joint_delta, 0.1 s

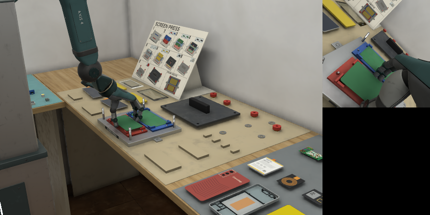R joints 91 44 128 -30 -2, 65 -465 34, -2 -2 -100, 0 -100 2, 59, tips 15 9 124, 21 82 126, 4 83 126. Torso joints 689. Base. Camera -1078 73 568, 80 -48 -36, -52 -85 -3

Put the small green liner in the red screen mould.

R500500500500500501t500499500i500501500m500501500 B500500500
